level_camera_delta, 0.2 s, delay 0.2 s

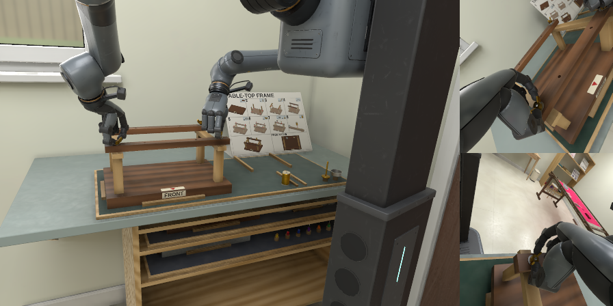R -28 245 959, 0 100 -3, -24 -3 -97, 7, tips 17 30 108, 25 63 109, 6 44 75, -13 40 67. L -302 244 848, 1 100 4, -7 4 -100, 7, tips 17 -30 108, 25 -62 109, 6 -44 75, -13 -40 67. Base. Camera 432, 1 29 96, 100 -4 0

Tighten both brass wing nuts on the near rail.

R500501501500529500498t502501499i500499499m500500500r500500499 L502499501500571500499t500499500i500500499m500500500r500500499 B500500500
